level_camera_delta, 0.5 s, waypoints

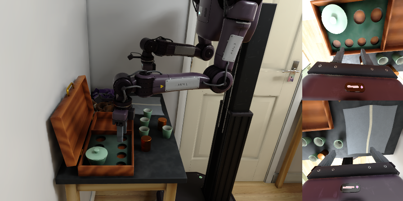R -1 433 1160, 0 100 0, -8 0 100, 110. L -83 494 754, 0 100 0, 11 0 99, 52. Base. Camera 600, 3 41 91, 100 -6 0

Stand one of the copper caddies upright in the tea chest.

R500500500500500500500 L573503543500505499510 B500500500
